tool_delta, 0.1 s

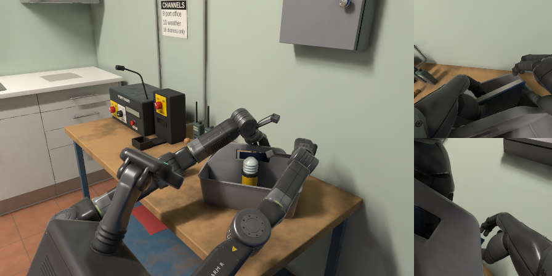R 339 514 1039, 16 77 62, 29 -63 72, 32, tips 15 23 124, 24 70 126, 6 71 125, -10 40 66, -22 39 59. L 233 529 1060, 37 92 -10, -22 -2 -97, 10, tips 15 -34 125, 24 -60 125, 5 -59 124, -10 -43 55, -22 -42 51. Camera 667, 0 39 92, 100 -1 0

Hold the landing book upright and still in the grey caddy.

R499499501500500500490t500507498i500497499m500497499r500500497l501500497 L501499502499502500490t502470486i497516493m500508497r500500501l500500500
